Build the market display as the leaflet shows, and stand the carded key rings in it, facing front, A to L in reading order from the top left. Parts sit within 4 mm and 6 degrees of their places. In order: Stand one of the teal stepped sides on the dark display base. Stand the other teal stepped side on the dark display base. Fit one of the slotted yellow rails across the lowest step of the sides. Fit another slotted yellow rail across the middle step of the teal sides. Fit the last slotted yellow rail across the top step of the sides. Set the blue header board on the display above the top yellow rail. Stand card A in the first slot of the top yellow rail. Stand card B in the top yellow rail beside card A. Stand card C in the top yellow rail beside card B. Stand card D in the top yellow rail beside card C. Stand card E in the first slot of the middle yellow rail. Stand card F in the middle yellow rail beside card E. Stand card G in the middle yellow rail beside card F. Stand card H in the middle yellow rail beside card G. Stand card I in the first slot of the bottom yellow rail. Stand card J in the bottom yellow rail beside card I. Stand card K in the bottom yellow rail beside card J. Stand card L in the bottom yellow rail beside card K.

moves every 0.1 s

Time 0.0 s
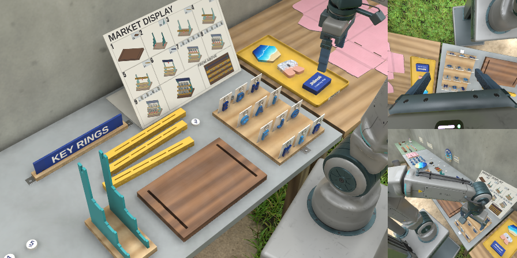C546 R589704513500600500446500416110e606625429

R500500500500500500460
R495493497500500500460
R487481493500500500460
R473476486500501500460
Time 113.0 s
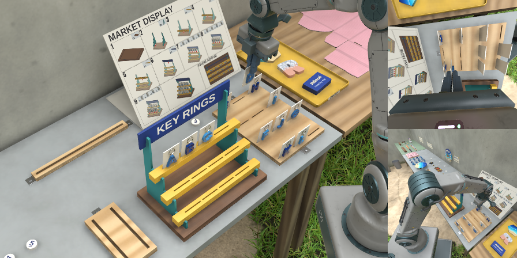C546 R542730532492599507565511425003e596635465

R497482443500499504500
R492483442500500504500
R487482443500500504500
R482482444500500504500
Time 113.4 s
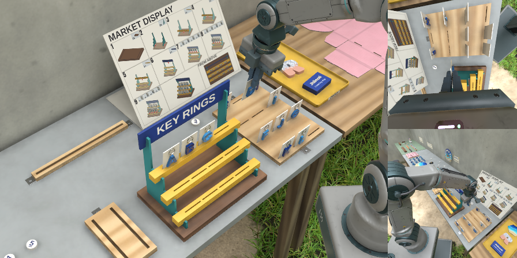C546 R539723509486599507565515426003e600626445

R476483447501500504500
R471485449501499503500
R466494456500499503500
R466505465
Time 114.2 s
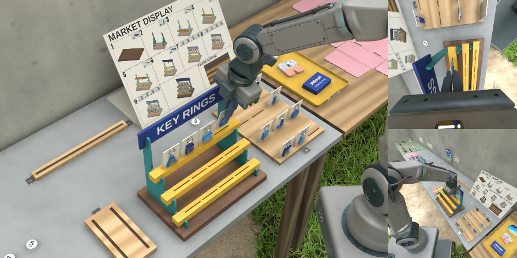C546 R521725483480598508565520426003e597625436

hold
R500500500
hold
R500501500
R500503500
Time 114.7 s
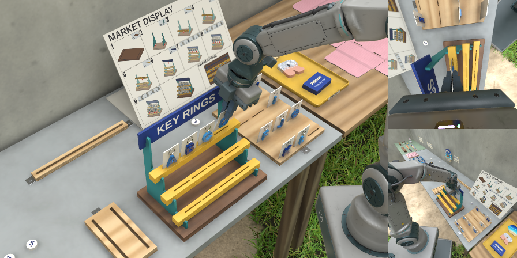C546 R521725483480598509565520426003e597625436

R500505500
R501506499
R503504498
R503502498
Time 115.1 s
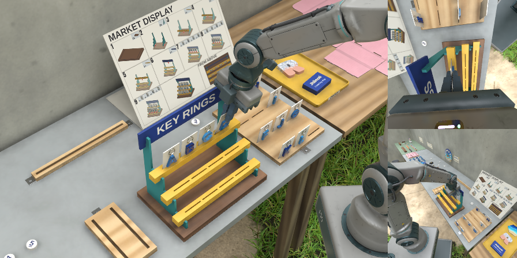C546 R522727482480598509565520426003e597625437

R501501500498500498500
R499500502496500497500
R498501504495500495500
R499501505495500495500
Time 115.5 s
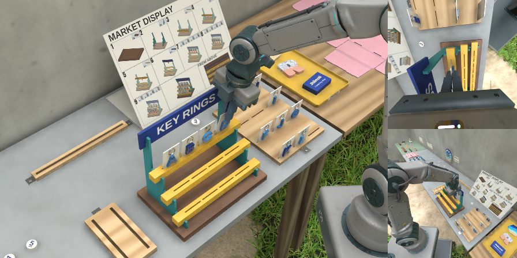C546 R521727483485599504565513425003e596626440

R499501505496500495500e495505517
R498501503499500494500e495504514
R497501501501501493500
R495502499502501494500
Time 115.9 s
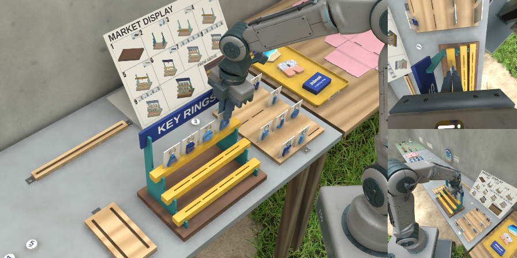C546 R521728484493600502566506425003e593627446

R495503499502500495500
R496503500502500496500
R497503500
R499503499
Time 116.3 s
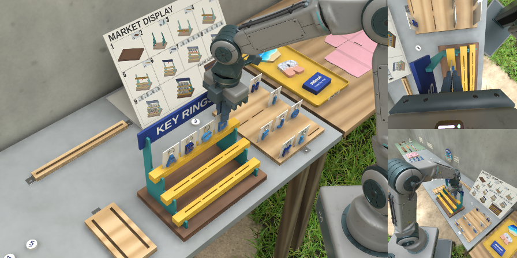C546 R519729484498600504566504425003e590629448

hold
hold
hold
R500501501500500500515
hold
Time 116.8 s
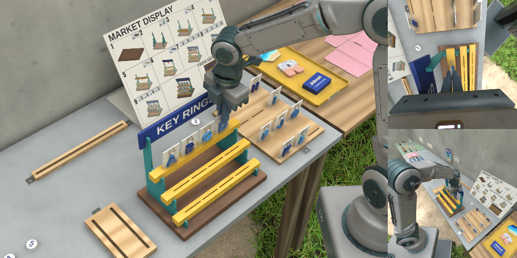C546 R520729484498600504566504425003e590629448

hold
hold
R500492499
R501476498
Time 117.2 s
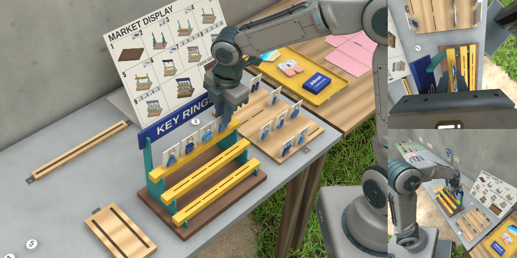C546 R520729484498600504566504425018e590629448

R502461499
R502455500
R501455508
R501456518
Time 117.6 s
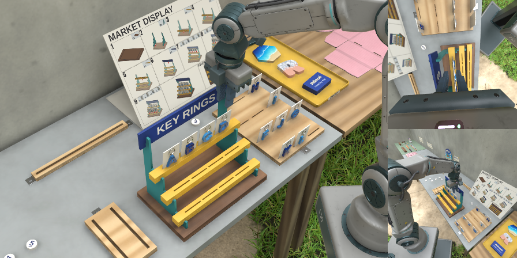C546 R520712484498600504566505425018e594626441

R503464532
R504481545
R505498554500500500500
R505508557e494513537
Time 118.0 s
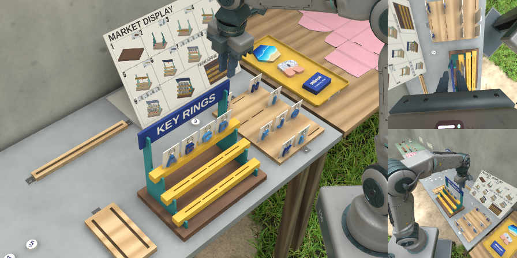C546 R522703500498600504566504425018e593628448

R505511557
R505513556
R504518553
R504527548
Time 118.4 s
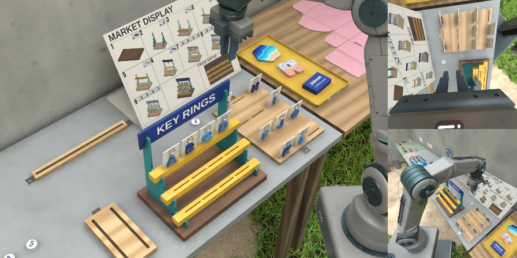C546 R524708523498600504566504425018e590635463

R503537538
R502547528
R501553517501500501500
R501556510
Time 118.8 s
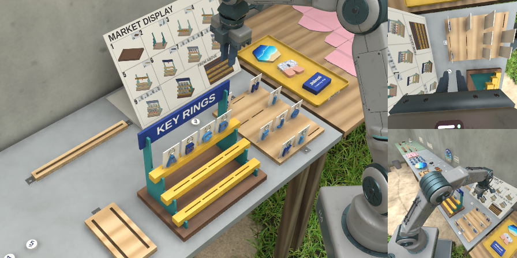C546 R525726535498600504566504425018e587642474

R501555507
R500552504e494516519
R500547502e495515517
R500538500
